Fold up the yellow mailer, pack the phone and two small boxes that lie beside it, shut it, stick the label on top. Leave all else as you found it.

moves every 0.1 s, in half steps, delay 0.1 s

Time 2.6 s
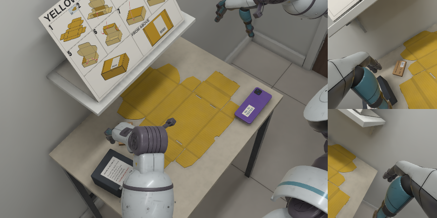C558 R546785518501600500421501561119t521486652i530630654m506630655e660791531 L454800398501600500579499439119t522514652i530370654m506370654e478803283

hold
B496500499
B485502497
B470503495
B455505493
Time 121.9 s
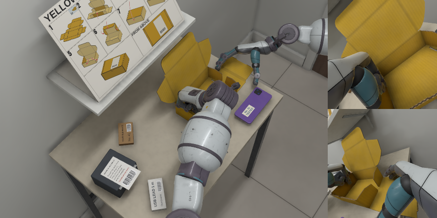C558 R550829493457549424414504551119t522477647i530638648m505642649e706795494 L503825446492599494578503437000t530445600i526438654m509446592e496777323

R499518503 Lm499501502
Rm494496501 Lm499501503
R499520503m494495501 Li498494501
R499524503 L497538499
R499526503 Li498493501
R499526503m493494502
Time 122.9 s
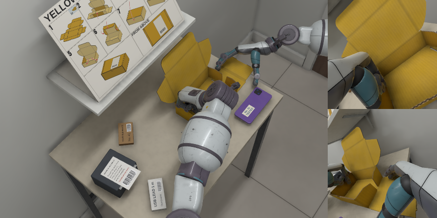C558 R550830493456549425414503551119t522477647i530638648m508641649e706796494 L503825447492600494578503438000t530445600i525438654m509446592e496777323

Rm489493502
Li498493501
Rm488493502 Lt499499500m499500504
Rm488492502
Li498493501
R498528501m487492502 L497536499
R498530501 L495526497i498493501m499501504
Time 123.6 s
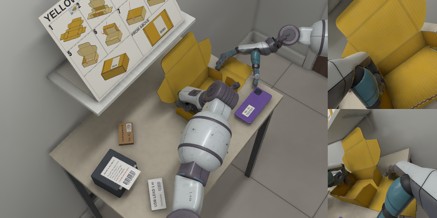C558 R550830493456549425414502552119t522478647i530638648m508640649e706796494 L503825446492600495579503438000t530445600i525438654m508446592e496777323

Rm487491502 L494518496
Rm486492502 L492516496
Rm486492502 L492518494
Rm485492502
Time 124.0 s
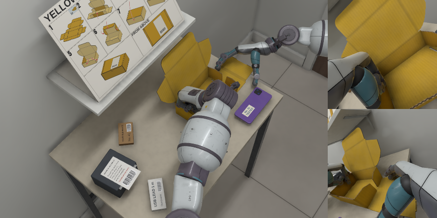C558 R550830494456549425414501551119t522478647i530638648m508639649e707797494 L503825446493600494578501437000t529445600i525437654m508447594e496777323

L492518496m500500502
hold
Rm485492501
Rm485492501 L492518494
Rm484492501 Li499495501m500499501
hold
Lm501499501
hold
Rm484493501
Lm500500501
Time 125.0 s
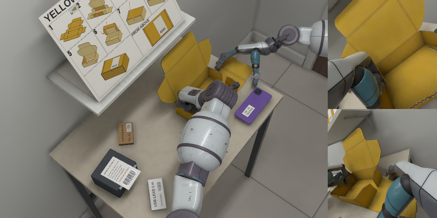C558 R550830494456549425414500551119t522478647i530638648m506639650e706797494 L503825446493600493577501437000t530445599i525437655m509446593e496777322

L490520495
L490526495i498496500
L490532495
L492534494
L492536494t500500501i499496500
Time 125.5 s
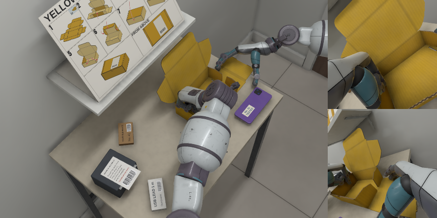C558 R550829493456549425414500551119t522478647i530638648m506639650e706797494 L503825446493600494577501437000t530445599i525437655m509446593e496777323

L492538494m499501501
Lt500501501
L492538496
L492540496
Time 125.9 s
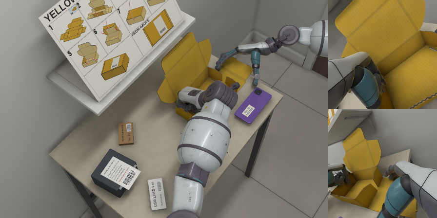C558 R550829493456549425414500551119t522478647i530638648m506639649e706797494 L503825446493600494578502437000t530445600i526438654m509446592e496777322

L494540496
Lm499500502
hold
Lt499500500
Li498495501
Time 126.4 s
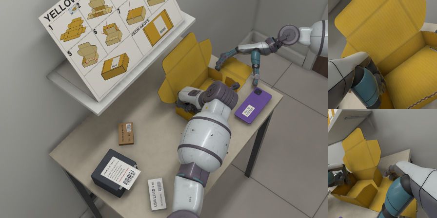C558 R550829493456549425414500551119t522478647i530638648m505639649e706797494 L503825446492600495578503438000t530446600i526438654m508446592e496778322

hold
R499530503t500498498i500502499m485494499
R497520503489500480500t498495497i500505497m485498497
R494510506487500475500 Lm500500503
R490502509486502475500m486499497 Lt499499500i498494501
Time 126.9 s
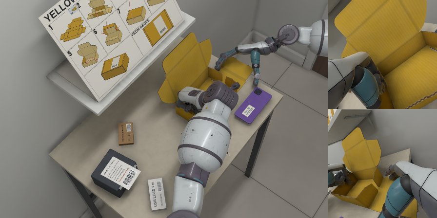C558 R550829493457549424414502550119t521475645i530641646m504640647e706797494 L503825446492600495578503438000t530445600i525438654m508446592e496778322

R487500513485504480500t501499499
R475510513483512493500m488501499
R459522511483518506500m492503499
R456534494482520510500m495507499
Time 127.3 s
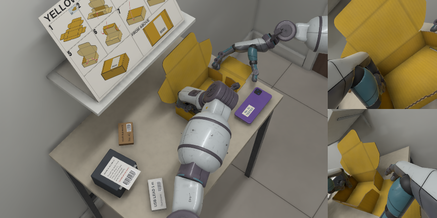C558 R547826494456545422416509553119t521473644i530643645m498633647e703795495 L503825446492600495578503437000t530445600i525438654m509446592e496777322

R458538474482518510500m496511498
R461532458485514507500m497509499e492522494
R464530455488508502500m497509499e485514499 Lm499500503
R465526457m494506500e478504503
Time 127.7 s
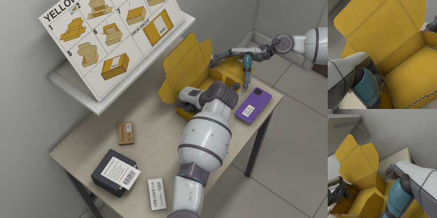C558 R539829490443534425422504562119t521473644i530643645m501644645e702802493 L503825446492600494578503437000t530445600i525438654m509446592e496777322

R467524463492500496500m495503500e476500504
R477520476m496499501
Rm497497502
R492518496m497495502 Li498494501
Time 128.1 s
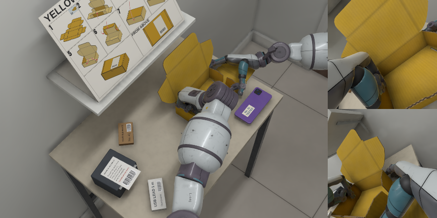C558 R535829484441533426423503563119t521473644i530643645m503651644e699802493 L503825446492600495578503437000t530445600i525438654m508446592e496777322

Rm497493503
Rm496492503
Rt500503501i500497502m500490504 L496528499
Rt500504503i500495504m500489505 L496508501m500500503
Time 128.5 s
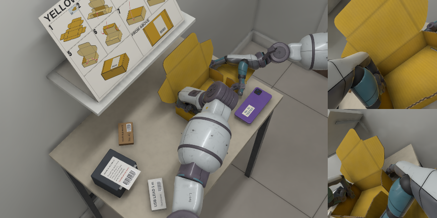C558 R535830484441532426422504563119t521473644i530643645m505649645e699802493 L503825446492600495578503437000t530445600i525438654m508446592e496777322

L497488499501502489500
Rt500499500i500495504m498492504 L497466492512502479500i498494501m500500503
Rt500497498i500493504m496493504 L499452485523502474500i499496501m500500501e491500442
Rm496493503 L498448480529500472500t501500500i500501500m500500498
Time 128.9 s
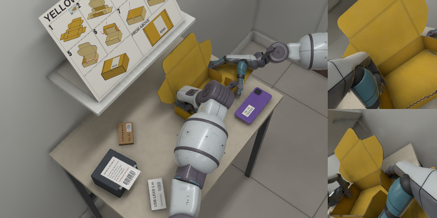C558 R534831485442532425422505563119t521475646i530638649m510642649e699802494 L503821446501600499578499437000t529445600i525437655m508446595e495778320

Rt500498498i500498500m496492503 L491460478530500471500i500503499
Rm496492503 L480472473534498474500i501504499
L473482469534498476500
Rm496492503 L472484465535498478500
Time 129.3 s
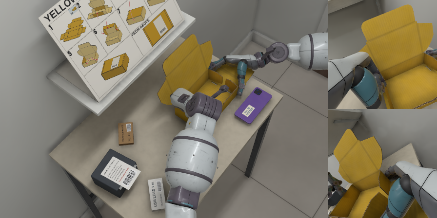C558 R534830484442532425422505563119t521472643i530635651m510639651e699802494 L501813442517596520578499437000t530445600i526439654m508446593e494780304

Ri500501500m496492503 L472486467537498477500e510526404
Rm496492503 L474488466537496477500e514522407
Rm496492503 L468490468534498474500
Rm496492502 L456494468531500473500
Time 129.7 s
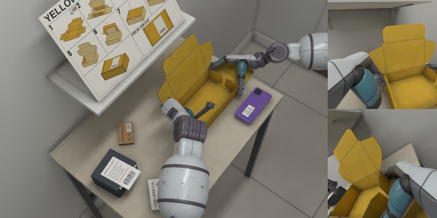C558 R534830484442532425422505563119t521472643i530636650m510636653e699803494 L497809436531585542579502439000t530445600i526440654m508446593e496785286

Rm496492502 L442500471528504470500
Rm496492501 L436504471528504470500
L429504490525504473500
L427506520520502479500
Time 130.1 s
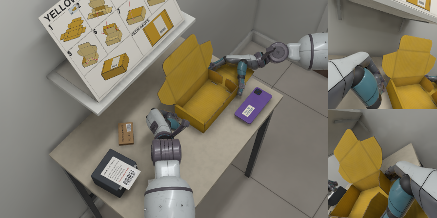C558 R534830484442532425422505563119t521472643i530636650m510633653e699803494 L487808431547568556578498437000t530445600i526440654m508446593e499790273

L425510552514502485500e494524557
L423514574510500491500e490522583
R501510497496498495500 L447512574
R501510497t500503501i500496501m495499500 L493508563504498499500
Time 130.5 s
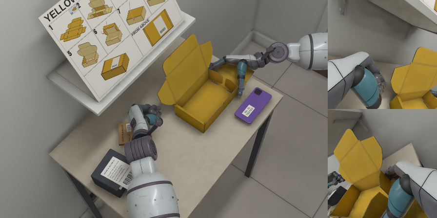C558 R534830484442532425422505562119t521472643i530636650m510632654e699803493 L472808442554558561577496436000t530445600i526440654m508446593e498794282

Rt500510504i500491503m495496501 L531498536
Rt500517506i499486504m495493501 L546492506
Rt500517506i499488504m495492502 L547488482
Ri499487504m495489502 L551490475501498502500e503486457
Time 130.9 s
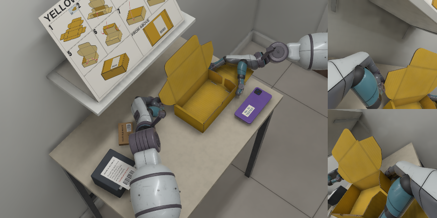C558 R534830484442532425422505562119t522480647i530631652m511632653e699803493 L477808447554557562577497436000t530445600i526440654m508446593e498796288

Ri500486504m496487502 L556490479503492503500
L559490489505484509500
L564494502508478512500
L563494517511476515500i500503499e513550502
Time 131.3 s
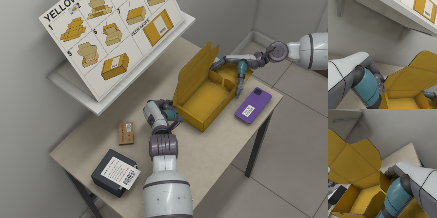C558 R534830484443532424421505561119t522481648i530631652m510632654e698803493 L487805443546558568582502443000t530445600i526438654m508446593e498794280

L556498530513474515500i500504499e521584527
L545502542514470516500i500504499
L536502551514468516500
L526506561514468518500
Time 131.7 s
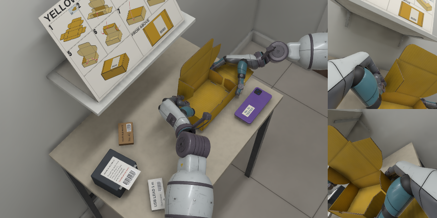C558 R534830484443531424422506562119t522481648i530631652m510632654e699803493 L496804449525556579590516460000t530445600i526440654m508446593e502807283

Rt497510502 L511508559514470516500
L499514553511474513500i500501500e528566573
Rt495510502 L490512541507482508500i500501500
L490510528504490505500i499500500
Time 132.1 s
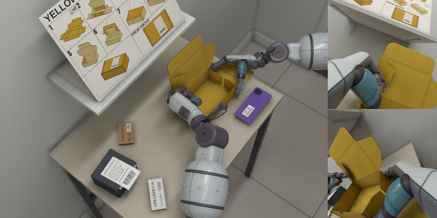C558 R534830484442532425422506562119t524480648i530631652m510631654e699803493 L497805459505550586594528479000t530446600i526442653m508446593e508822297

Rt494510502m496490502 L494504506500498500500i499500500
L504496473496510493500i499498501
L506488443492522488500
L492488425489530485500i499499500e467416399
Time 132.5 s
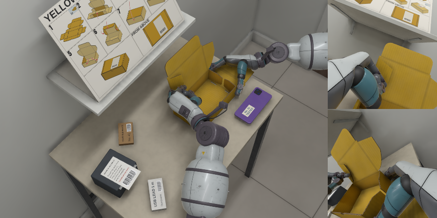C558 R534830484442532425422506562119t522480648i530631652m511631654e699802494 L498805458507551586594526476000t530446600i526441653m508446593e508824299

Rt496510501m496488502 L475494424486532484500e467400393
L455500433484534482500
L451504440485534486500i500499500
L471506444485532501500
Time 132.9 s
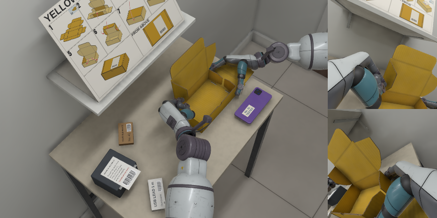C558 R534830484442532425422506562119t521480648i530631652m511631654e699802494 L494804444531556577588513455000t530446600i526441653m508446593e502807280

L500512443489530516500
Rt496509502m496489502 L518514446489530523500
Rm496488502 L520516447489532525500
L520516447487532525500
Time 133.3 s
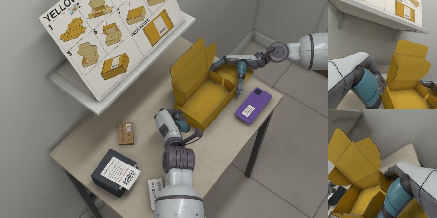C558 R534830484442532425422506562119t521480648i530630652m511631654e699802494 L494807432538566565576517437000t530446600i526441653m508446593e501794268

L518516452489528523500
L511508469494518513500
L504504488497510505500
hold
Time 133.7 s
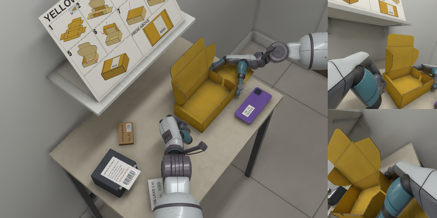C558 R534830484442532425422506562119t521479648i530630653m511631654e699802494 L498809424539574555563523425000t530446600i526441653m508446593e502788261

hold
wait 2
L499502503
L497502503
hold
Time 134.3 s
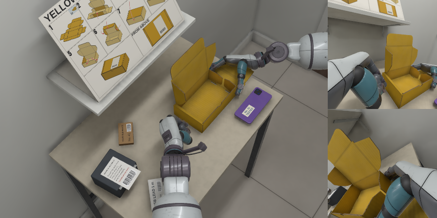C558 R534830484442532425422506562119t521479648i530630653m511631654e699802494 L498809424539574554562523425000t530446600i526441653m508446593e502788261

L499502503
Rt497509501i499487503m496487502
hold
hold
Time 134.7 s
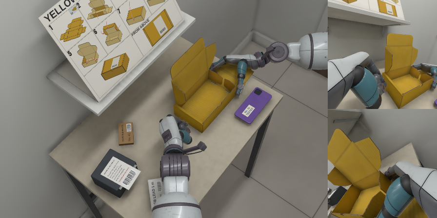C558 R534830484442532425422506562119t521479648i530630653m511631654e699802494 L498809424539574554562523425000t530446600i526441653m508446593e502788261

Lt500499503i499494502m500500501
Lt498502523i498477505m500498515
Lt495524547i499455505m498482541
Lt493553549i503446501m497446557
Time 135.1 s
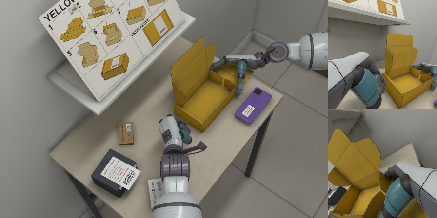C558 R534830484442532425422506562119t521479647i530629653m511631654e699802494 L498810424539574554562523425000t529445606i525434656m508446597e502788261

Lt494564529i504453496m498436544
Lt497542509i505472495m500447520
Lt499521498i503485496m501474502
Lt500508498m500485500
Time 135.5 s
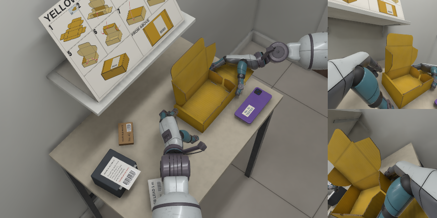C558 R534830484442532425422505562119t521479647i530629653m511631654e699802494 L498810424539574554562523425105t522506654i528376655m506385655e502788261

hold
Lt500503499
hold
Rt498507502i499491503m497491502 L498502501499500503500t499493501i500502500m500502499
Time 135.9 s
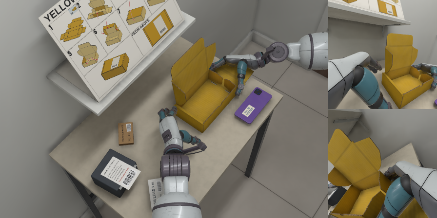C558 R534830484442532425422505562119t521479647i530629653m511631654e699802494 L498810424539574554562523425119t522513652i530372654m506370655e502788261

R501508496t500502501i500497501m499497501 L499500498498508513500t499490501i500505500m500505499
Rt500499500i500500499m500501500 L501498497497518524500t500488501i500508500m500508500
R499506496t500499499i500500499m500501499 L501496497497522530500t500489500i500506499m500510500
R499502498i499501499m499501499 L501496497497524530500t500489500m500511500
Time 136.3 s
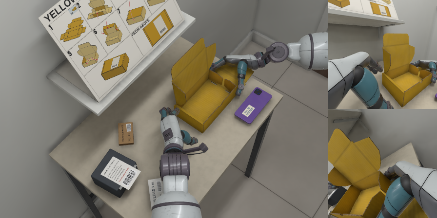C558 R534830484442532425422506562119t522477647i531630652m512632654e699802494 L498809423535579551553528420103t521502653i529381656m506376654e502788262

Rt499500499m499501499 L503496495497524530500t500493500i500505499m500511500
R503498501t504497498i500504498m499504498 L503496495497522530500t500493500i500507499m500511500
R512490511503500497500t500493495i500510494m497511493 L505496496497522530500i500510500m500505500
R521482520508502497500t499489494i500514492m496517488 L505496496497522528500i500504500m500505500
